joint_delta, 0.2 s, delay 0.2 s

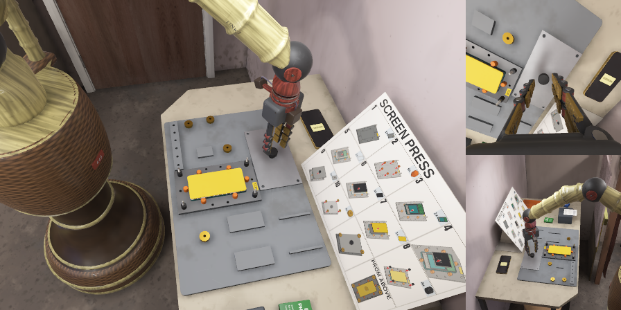R joints -9 37 23 71 0 49 43, 713 111 74, -1 0 -100, 56 83 -1, 40. Torso joints 231. Base. Camera 716 -440 779, -12 56 -82, 97 24 2

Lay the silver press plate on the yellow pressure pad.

R500496504505500487511500 B500500500
